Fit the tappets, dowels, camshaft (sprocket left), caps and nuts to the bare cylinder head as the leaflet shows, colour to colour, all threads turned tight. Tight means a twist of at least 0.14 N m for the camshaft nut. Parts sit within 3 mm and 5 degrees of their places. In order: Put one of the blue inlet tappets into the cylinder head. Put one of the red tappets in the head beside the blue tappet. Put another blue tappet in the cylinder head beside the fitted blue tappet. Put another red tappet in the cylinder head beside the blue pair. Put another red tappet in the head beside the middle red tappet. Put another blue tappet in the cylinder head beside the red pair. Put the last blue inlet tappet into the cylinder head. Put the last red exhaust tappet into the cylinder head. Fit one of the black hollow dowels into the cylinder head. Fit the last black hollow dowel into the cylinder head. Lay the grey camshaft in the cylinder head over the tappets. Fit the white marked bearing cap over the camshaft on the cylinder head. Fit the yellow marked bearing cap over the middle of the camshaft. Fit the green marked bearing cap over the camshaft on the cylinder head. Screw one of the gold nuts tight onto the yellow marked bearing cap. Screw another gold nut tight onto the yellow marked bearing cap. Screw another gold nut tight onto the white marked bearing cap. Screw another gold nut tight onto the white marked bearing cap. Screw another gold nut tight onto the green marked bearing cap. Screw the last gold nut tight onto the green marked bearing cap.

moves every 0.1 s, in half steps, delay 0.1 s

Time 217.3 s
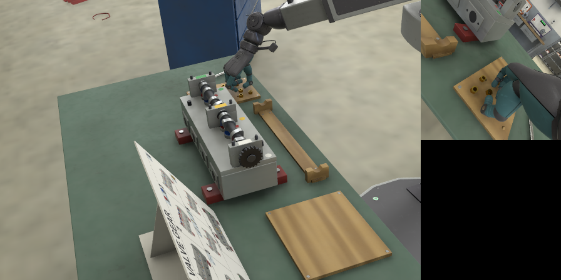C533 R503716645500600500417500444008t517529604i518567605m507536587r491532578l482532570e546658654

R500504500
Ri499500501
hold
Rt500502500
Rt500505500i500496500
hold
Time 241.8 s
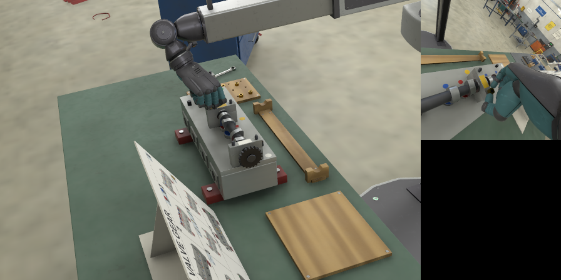C533 R483676550500600500578500437001t518533604i519562605m506536586r491532578l482532570e483625570

R498500502500528500500t500499500i501495499
R500500502500560500500t500499499i500499499
R500500504500592500500t501502498i501496498m500499498r500499497l501500499
R500500504500606502500t501506497i501495497m500498496r500499496l501499496
R500500504500610502500m500498496l502499496
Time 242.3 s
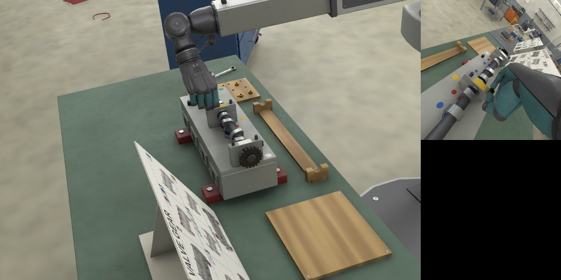C533 R482677551500600501532501405000t518535603i519560604m506536585r491531578l482532570e492625578

R501500504498608502500t500506498i501493497m500498496r500499496l502499496
R502500502498608502500m500498496r500499496l502500496
R502500502500610502500m500499496r500499496l501499496
R504500502501610504500t501506497m501499496r500499496l501499496
R504500502501608504500m501499496r500499496l500499496
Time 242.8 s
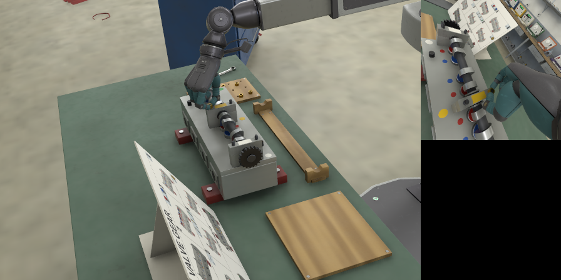C533 R482677552501600500434501424000t517536604i519559604m506533579r492530572l484531563e519625581

R504500500500606502500i501493496m500499496r500499496
R502500500502604502500m500499496r500499496l500500498
R502500500502604502500m500499496r500499496l500501498
R502500498502604502500
R502500498504608502500m500500497r500500496
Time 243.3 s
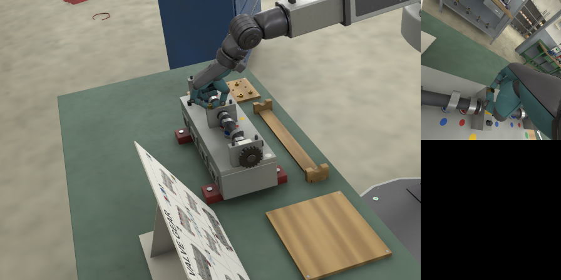C533 R483677552501600499401501515000t518536604i519559604m507532573r492528567l483530558e534625563

R502498498504610502500
R500498498504608500500
R500500498502610498500
R500500498502610498500
R498500498502610498500
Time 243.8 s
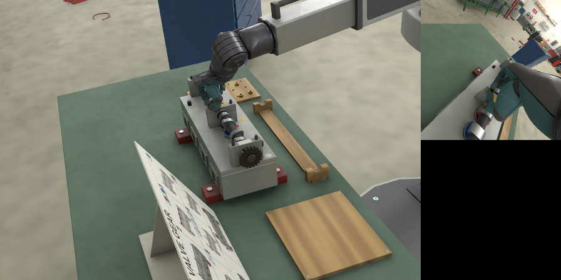C533 R484677551500600499463501593000t518536604i519559604m507532571r492528565l483531557e522625540

R498500498502608498500
R498498498502572498500
hold
hold
R500498500500498498500t500504497i501494496m500500499
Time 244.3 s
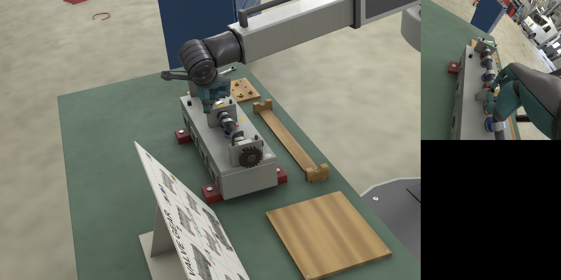C533 R484677551500600500525500597000t518536604i519559604m507532571r492528565l483531557e503626534

R500498500500492498500t500502499i500497499r500500499
R500496500500484498500t500499500i500501500m500500501r500500501
R500496500500472500500m500500501r499500500
R500496502500440500500t500499500r500500499
R500496504500408500500t500499500i500500499r500500499
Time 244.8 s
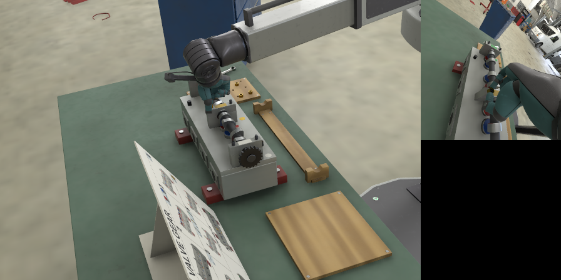C533 R484676551501600500506500600000t518535604i518562605m507532571r492528566l483531557e506625534

R500498504500394500500t500497500i500501500
R500500504500390502500t500496500i500503500
R500500504500390502500t500497500
R500500504500392502500t500499500m500500502r500500502l500500502
R498500504498390502500m500502508r500500503
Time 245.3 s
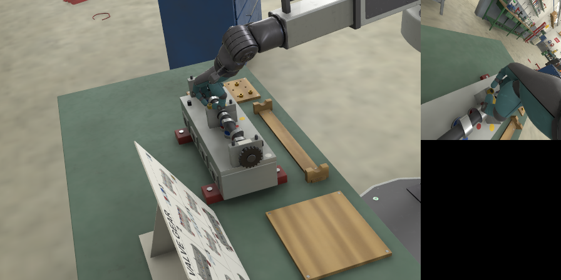C533 R484676551501600501419500558002t518531604i518565605m507532571r492528566l483531557e529625546

R498500504498390500500i500499500m500502509r499502506l500500508
R498500504498392500500m499503509r499502506l500500505
R496500503498392502500m499503508r500501505l499501509
R496500503496390501500m500501503r500501503
R494500503496390500500m500501503r500501503l500501506
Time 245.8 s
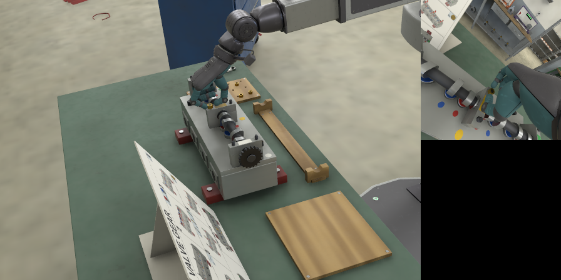C533 R483676552500600502409501459003t518531604i518564605m506535583r492530574l482531566e532624570

R494500501496390498500m500501503r500501503l500501502
R496500500496390498500l500501502
R496500498498392498500r500500501l500501502
R496500500498392498500
R498502498499388496500
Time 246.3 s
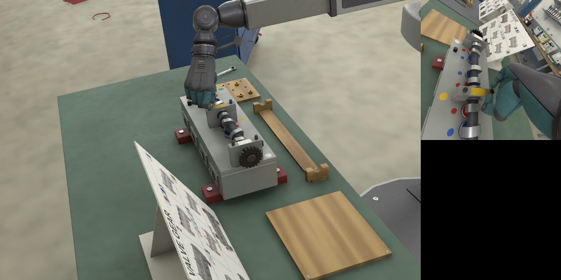C533 R483676551498600501489501401004t518531604i518564605m506536587r492531578l482532570e510624582

R498502498499390496500
R498502498499390496500
R498500498500398496500
R498500500500436496500
hold
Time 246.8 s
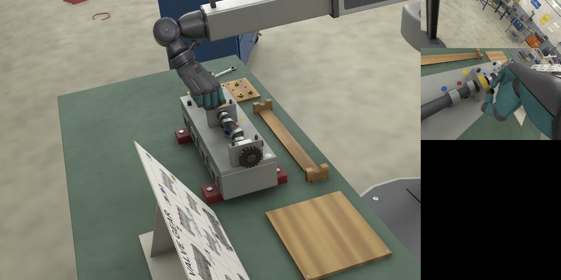C533 R482676550499600499576500435004t518531604i518564605m506536587r492531578l482532570e485625572

R500500502500496498500
hold
hold
R498500500500504500500t500502500i500498499
R498500502500508500500t500505500i501495499
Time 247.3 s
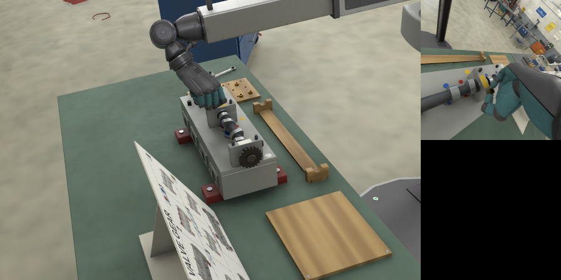C533 R482677550500600499579500438004t518531604i518564605m506536587r492531578l482532570e483626570

R500500502500516500500
R500500502500528500500i501495499
R500500502500560500500t500499500i500499500
R500500502500592500500t500500498i500497498m500499499r500500499l501500499
R500500504500608500500t501503497i501495497m500498496r500499496l501499496
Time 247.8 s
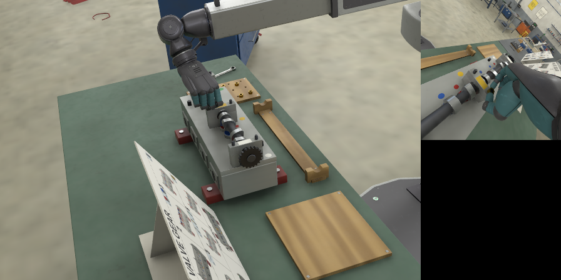C533 R482677551500600500551500414000t517534604i519560605m506536587r492531578l482532570e487625575

R499500506500610502500t501506497i501494497l502499496
R501498504500610502500t501505498m500498496r500499496l502499496
R502498502500608502500t501506498i501493497m500498496r500499496l502500496
R502500502500610504500i501493496m500498496r500499496l501499496
R504500502500610504500m500499496r500499496l501499496
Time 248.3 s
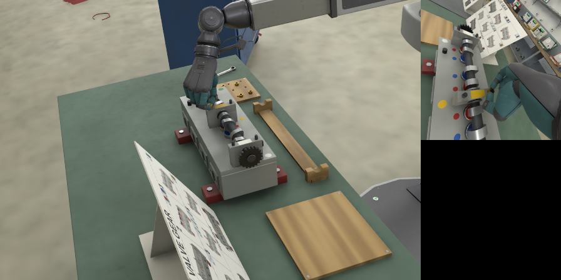C533 R482677551501600501451501413000t518535604i519559604m506533581r492530573l483531564e514625582

R504500502500608504500m500499496r500499496l500499496
R504498500502604502500m500499496r500499496
R504498500502604502500m500499496r500499496l500500498
R502500498501604504500m500499496r500499496l501501498
R502500498502606502500
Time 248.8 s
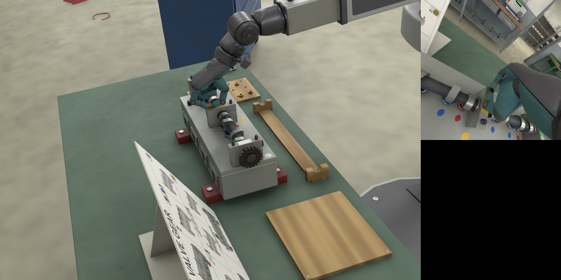C533 R483677552501600499400501495000t518536604i519559604m507532575r492528568l483530559e533625567

R502498498504608502500m500500497r500500497l500501499
R500498498504608500500
R500498498502610500500
R500498498502608500500m500501498r500501498
R498500498502608498500
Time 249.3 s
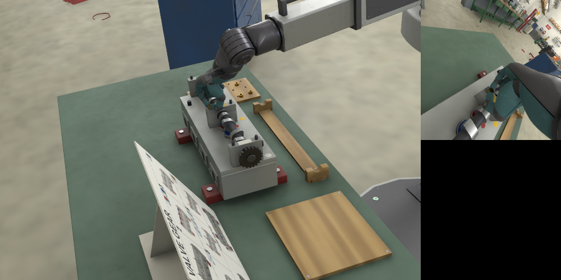C533 R484677551500600499445501583000t518536604i519559604m507532571r492528565l483531557e527625544

R498500498502610498500
R498498498502606498500
R498498498502572496500
R498498500502528496500
hold
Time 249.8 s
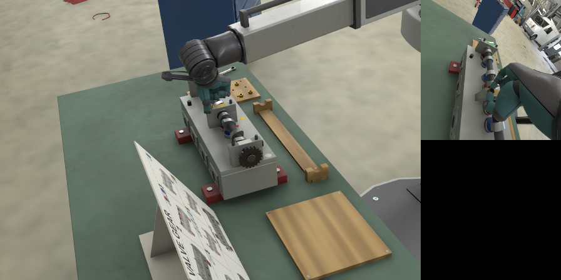C533 R484677551500600500525500597000t518536604i519559604m507532570r492529564l483531557e504626534

hold
R498498500500496500500t500503498i500496498
R498496500500492500500t500501500i500499500r500500499
R500496500500484500500t500499500i500501500r500499500
R500496502500472500500r499500500
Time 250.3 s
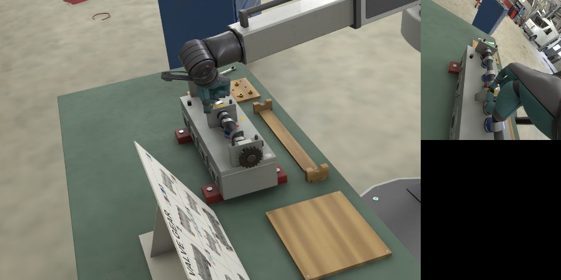C533 R484677551500600500521500598000t518536604i519561605m507532570r492529564l483531557e503626534

R500496504500440500500t500498499i500500499r500501500
R500498504500408498500t500498500i500500499r500501500
R500498504500392500500t500496500i500503500
R500498502500390500500t500498500r500500499
R500500504500392500500m500500502r500500501l500500501
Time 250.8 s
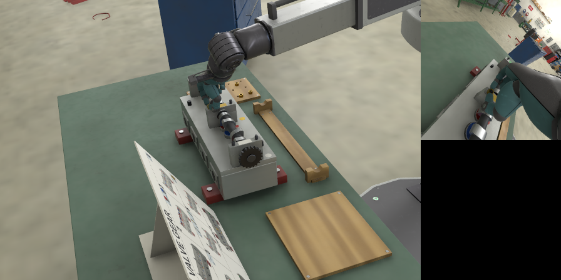C533 R483676551501600500449500586001t518532604i519563605m507532570r492529565l483531557e520625539

R500500504498392502500m500501508r499501504l500499505
R500500504498390502500m500502509r499501506l500500509
R498500504498390502500m500502509l500500505
R496500503498390502500i499500500m500503508r500501503l500500506
R496500503498392500500m500502507r500501503l500501506
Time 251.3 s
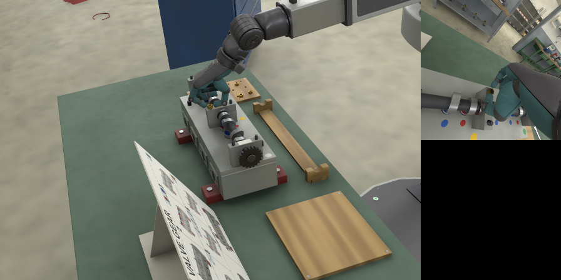C533 R483676551501600501400501499003t518532604i519564605m507534580r492530572l482531563e534624561

R496502503498392500500r500501503
R496500501496390500500r499501503l500502504
R496500500496392498500m500501502r499500502l500501502
R496500500496390498500r500500502l500501502
R496500500496390498500
